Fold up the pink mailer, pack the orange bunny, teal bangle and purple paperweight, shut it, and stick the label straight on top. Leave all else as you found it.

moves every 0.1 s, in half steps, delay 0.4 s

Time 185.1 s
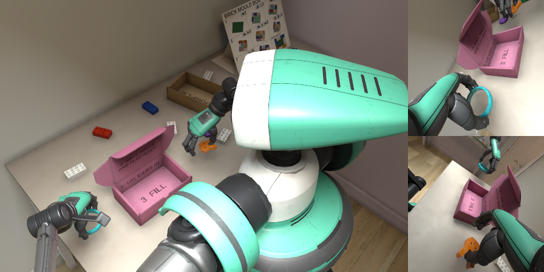C546 R509707441499600500414500449058t515508624i524581625m506581625r490541564l478539557e610675465 L433706369500600502501502400068t516495624i524412625m507412625r490457556l478458551e461637269

R520502572500482500500t501496499i500504500m500505500
R515506586500482500500t501496500i500505500m500505500
R507510596501482499500t500496500i500504500m500504500
R503514603501480499500
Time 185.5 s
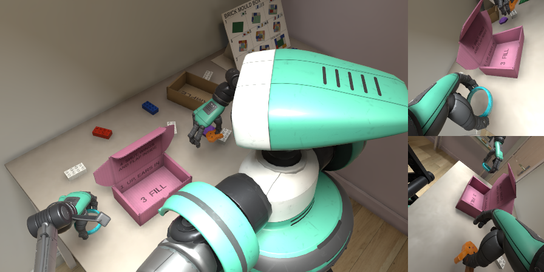C546 R514707452500600500419500441074t514500624i524588625m506588625r490541565l479539559e614672465 L433706369500600502501502400068t516495624i524412625m507412625r490457556l478458551e461637269

R500514592499482499500t500500501
R499508554
Rt500503501
R501498499503500500500t500503500
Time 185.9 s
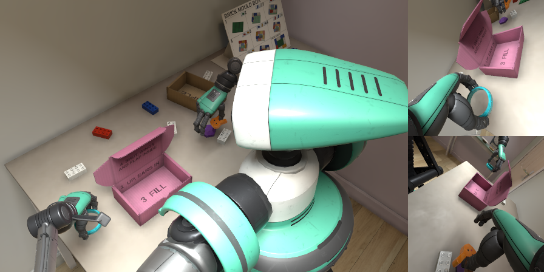C546 R517708469499600500428500431084t515495624i524594625m506594625r490540566l479539559e611672466 L434706369500600502501502400068t516495624i524412625m507412625r490457556l478458551e461637269

Rt500503500
Rt499502500
Rt499502500
hold
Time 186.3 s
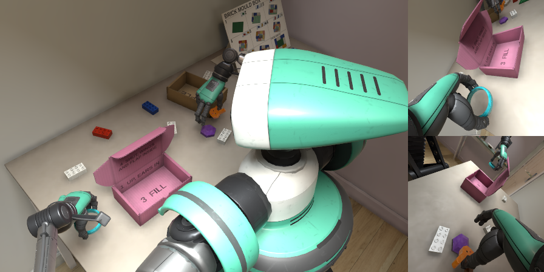C546 R517710482500600499433499425086t515495625i523595625m506595625r490540566l479539559e604674468 L433706369500600502501502400068t516495624i524412625m507412625r490457556l478458551e461637269

R500500500
hold
R500498492i500499500
R503490458497506503500t500504500i500497500m500497500r500500499
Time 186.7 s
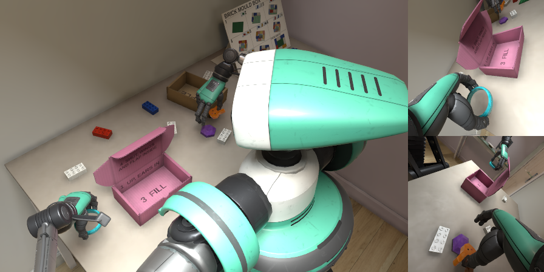C546 R517710482500600500434500425082t515498625i523595625m506595625r490540566l479539559e605674468 L433706369500600502501502400068t516495624i524412625m507412625r490457556l478458551e461637269

R505482425494512506500t501509501i500495501m500495500r500500497l500500498
R501478409493516507500t501514501i500493501m500492500l500500497e552478488
R494482408493516507500t500507501i500496501m500496500r500500497l501500497
R487488412493518507500t500507500i500496500m500497500r500500497l501501497
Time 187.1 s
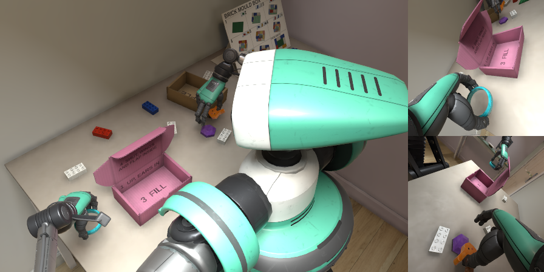C546 R517710481500600500434500425081t515499625i523595625m506595625r490540566l479539559e605674468 L433706369500600502501502400068t516495624i524412625m507412625r490457556l478458551e461637269

R478494418493518507500t500499500i500501500m500501500r500500497
R470496420494520508500t500503500i500499500m500499500r500500497l500500498
R463498419496524507500t500498500i500502500m500501500r500500497l500500498 Lt502483499m499507499
R458500418497526506500t500503500i500499500m500499500l500500498
